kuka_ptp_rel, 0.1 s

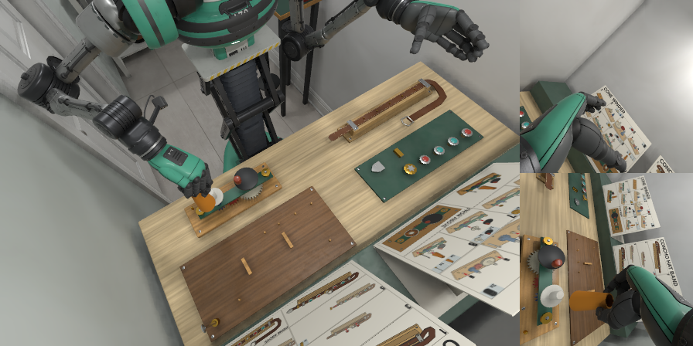R joints -14 71 21 131 71 -66 -20, 407 -314 239, 24 -25 -94, 68 73 -2, 14, tips 15 27 124, 15 66 125, 6 45 62, -10 43 56, -22 42 51. L joints 2 -1 16 140 20 -55 74, 486 260 391, 80 -60 -5, -60 -80 -2, 96, tips 15 12 123, 21 -106 124, 4 -106 125, -13 -107 122, -28 -104 102. Torso joints 400. Base. Camera 684 -247 770, -40 14 -91, 51 86 -9

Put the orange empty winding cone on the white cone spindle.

R: PTP_REL {A1 -1.91, A2 -2.17, A3 1.61, A4 1.77, A5 -0.40, A6 -0.94, A7 -1.14}
R: GRIP(0.2)
L: PTP_REL {A1 0.06, A2 -0.02, A3 -0.06, A4 -0.08, A5 -0.08, A6 0.01, A7 0.00}
